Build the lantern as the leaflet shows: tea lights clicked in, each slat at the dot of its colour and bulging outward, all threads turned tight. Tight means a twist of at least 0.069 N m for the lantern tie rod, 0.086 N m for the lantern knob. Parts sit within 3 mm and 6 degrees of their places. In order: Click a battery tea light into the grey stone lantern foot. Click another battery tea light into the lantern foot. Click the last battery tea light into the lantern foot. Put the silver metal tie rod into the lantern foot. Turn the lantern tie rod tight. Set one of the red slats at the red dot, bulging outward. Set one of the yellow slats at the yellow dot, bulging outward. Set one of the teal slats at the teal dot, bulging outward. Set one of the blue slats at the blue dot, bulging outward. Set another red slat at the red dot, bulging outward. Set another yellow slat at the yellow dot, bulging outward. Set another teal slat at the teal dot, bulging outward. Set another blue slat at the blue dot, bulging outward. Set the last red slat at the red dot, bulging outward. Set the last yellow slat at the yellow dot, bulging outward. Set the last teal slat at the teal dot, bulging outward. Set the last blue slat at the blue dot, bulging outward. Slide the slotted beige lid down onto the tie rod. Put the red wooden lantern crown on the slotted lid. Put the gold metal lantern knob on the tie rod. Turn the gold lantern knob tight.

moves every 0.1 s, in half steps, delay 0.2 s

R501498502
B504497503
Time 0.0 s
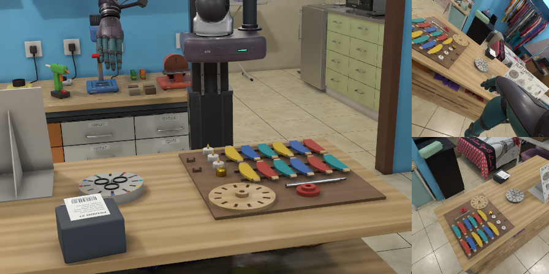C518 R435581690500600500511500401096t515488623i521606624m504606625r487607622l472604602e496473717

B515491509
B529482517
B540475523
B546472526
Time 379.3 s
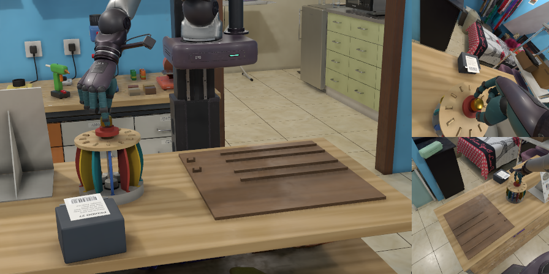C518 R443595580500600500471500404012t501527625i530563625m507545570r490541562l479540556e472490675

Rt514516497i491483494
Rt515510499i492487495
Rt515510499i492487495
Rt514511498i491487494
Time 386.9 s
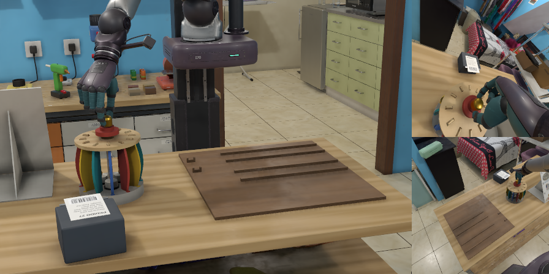C518 R443595580500600500471500404016t507524624i525566625m507545570r490541562l479540556e472490675

Rt504512500i498488498
Rt512516498i491484495
Rt513516497i490483493
Rt515510499i492486495
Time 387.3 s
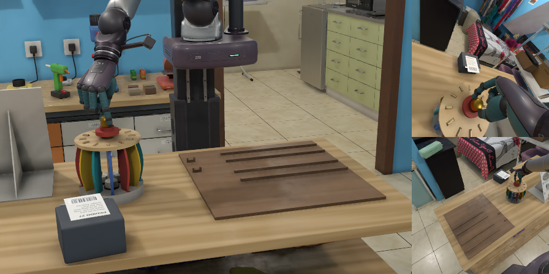C518 R443595580500600500471500404003t501533625i531557625m507545570r490541562l479540556e472490675

Rt515510498i492486494
Rt515511497
Rt515513496i492485493
Rt515515495i492485493
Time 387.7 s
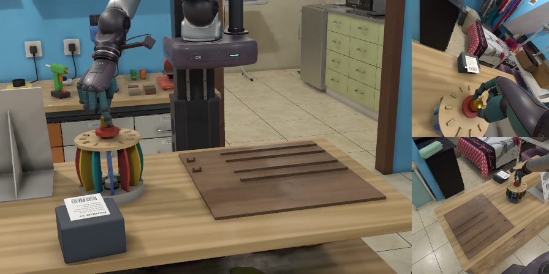C518 R442595580500600500471500404006t505531625i528559626m507545570r490541562l479540556e472490675

Rt514517494
Rt514518494i494483493
hold
Rt509520494
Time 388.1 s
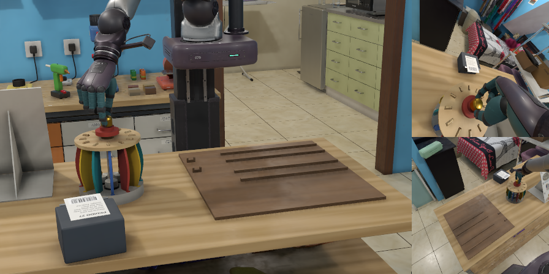C518 R442595580500600500470500404012t512527625i520563626m507545570r490541562l479540556e471490675

Rt501498499i498502499
Rt499496499i498505499
Rt496496500i500505500
Rt492498500i507502500
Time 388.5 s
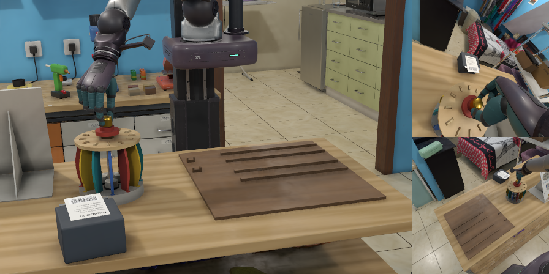C518 R442595580500600500471500404015t517525624i515565625m507545570r490541562l479540556e472490675

Rt486503500i513497500
Rt484507500i515493500
Rt489509500i510492500
Rt499511500i501490499
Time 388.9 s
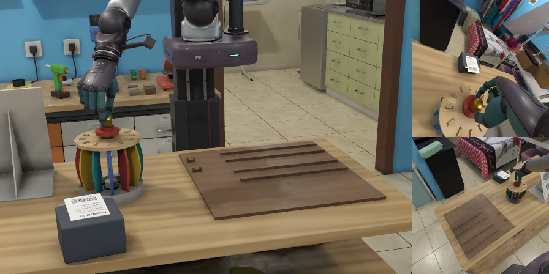C518 R443595580500600500471500404016t506524624i525566625m507545570r490541562l479540556e472490675

Rt509515499i493485496
Rt514516497i491483494
Rt515510499i492487495
Rt515510498
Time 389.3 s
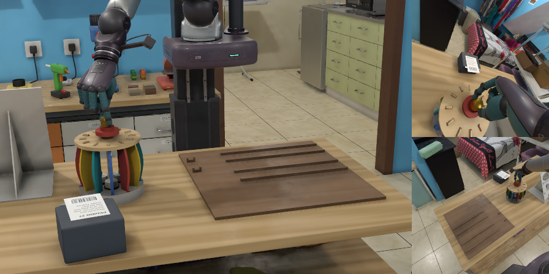C518 R443595580500600500471500404002t502534625i530557625m507545570r490541562l479540556e472490675

Ri491487494
Rt514513496
Rt513515495i493485493
Rt513517494
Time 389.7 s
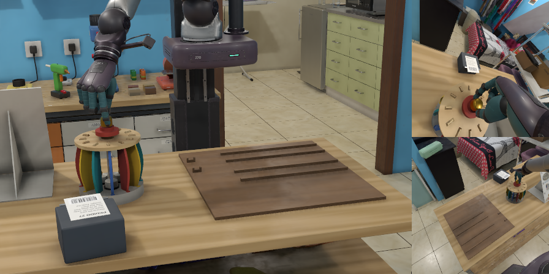C518 R442595580500600500471500404007t506530625i526559626m507545570r490541562l479540556e472490675

Rt512518494i495484493
Rt510519493i496483493
Rt509520493
Rt502499499i498502499
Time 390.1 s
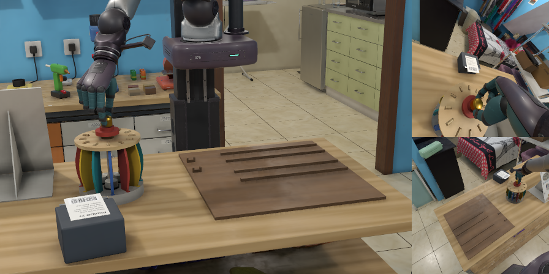C518 R442595580500600500471500404011t514527625i519562626m507545570r490541562l479540556e471490675

Rt500496500i500505500
Rt499496500i500505500
Rt494497500i504503500
Rt488501500i511499500
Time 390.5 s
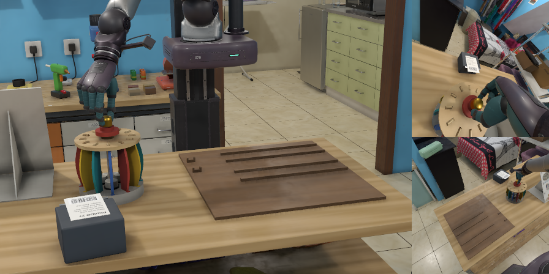C518 R443595580500600500471500404017t517524625i515566625m507545570r490541562l479540556e472490675

Rt484505500i515495500
Rt486508500i513492500
Rt495510499i505491499
Rt506514499i496487497
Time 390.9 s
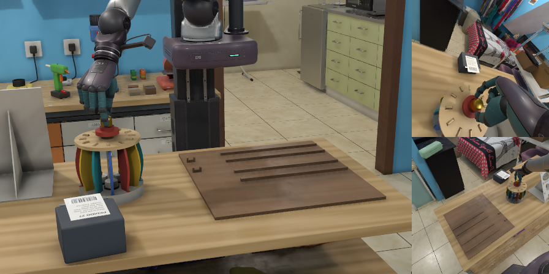C518 R443595580500600500471500404012t501527625i531563625m507545570r490541562l479540556e472490675

Rt513516498i491483495
Rt515511499i491486495
hold
Rt514511498i491487494
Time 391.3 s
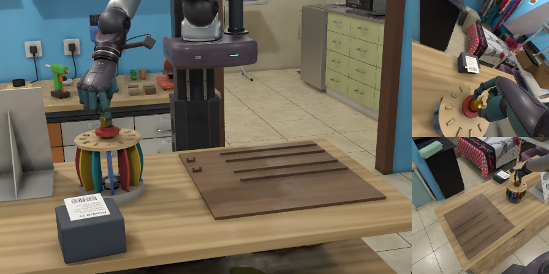C518 R442595580500600500470500404002t502534625i530557625m507545570r490541562l479540556e472490675

Rt514513496
Rt515514495i493486493
Rt515516495i493485493
Rt514517494i493484493
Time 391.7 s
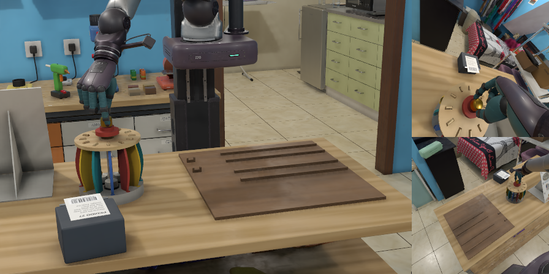C518 R442595580500600500471500404008t506530625i526560626m507545570r490541562l479540556e472490675

Rt513518494
Rt511520493i498482493
Rt504519494i500482494
Rt501512496i500490496
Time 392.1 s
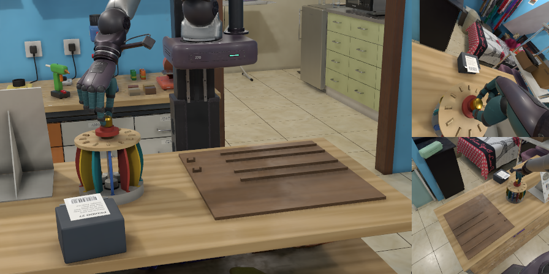C518 R442595580500600500470500404012t515527625i517563625m507545570r490541562l479540556e472490675

Rt500500499i499501499
Rt501496500i499505500
Rt501496500
Rt500497500i500503500
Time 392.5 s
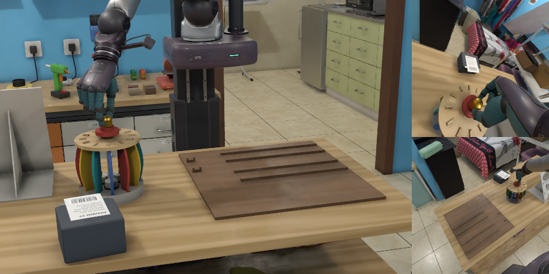C518 R442595581500600500471500404015t516525624i515565625m507545570r490541562l479540556e472490675

Ri501501500
hold
Rt500501500i499500500
Rt499501500i499501500m499500502r500500502l500500501
Rt499502500i500502500r500498503l500500502
Rt499502500i500498500m499499504r500499504l500499504
Rt499504500i500496500m500499503
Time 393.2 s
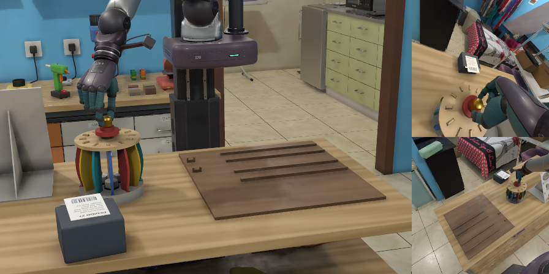C518 R443595580500600500471500404019t516523624i515568625m507545570r490541563l479540556e472490675

Rt500504500r500500501
Rt500504500i500495500
Rt500499500i500495500
Rt500503499i500497499l500500499
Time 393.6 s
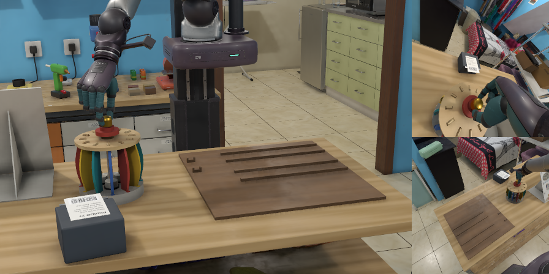C518 R443595581500600500471500404014t515526624i515566625m506543574r490540566l478539560e472490675

Rt501510498i502492498m500500498r500500498l501500498
Rt501516496i502488496m500500497r500500497l501500497
Rt501516496i502486496m500500497r500500497
Rt501517496i502485495m500500497r500500497l501500497
Ri502484495m500500497r500500497
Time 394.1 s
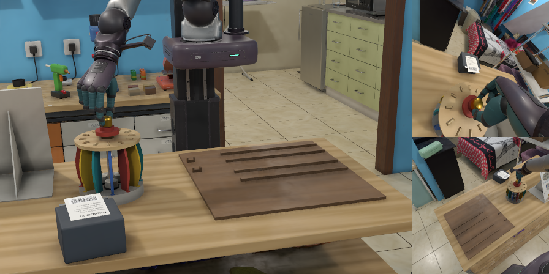C518 R442595581500600500471500404012t515527624i515564625m506544572r490540564l479539558e472490675

Rm500500497r500500497l500500498
Rm500500497r500500497l500500498
hold
Rt502516495m500500497r500501497l500501498
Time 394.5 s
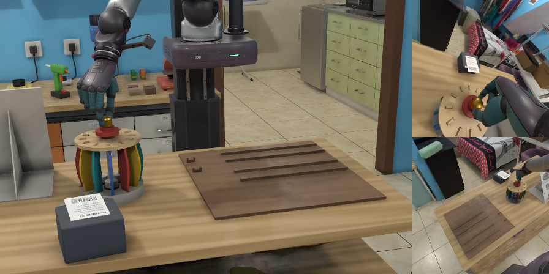C518 R442595581500600500470500404012t515527624i515564625m506544568r490540561l479540555e472490675

hold
Rm500500497l500501498
hold
Rm500501498r499501499l500501499
hold
hold
Rr500502499
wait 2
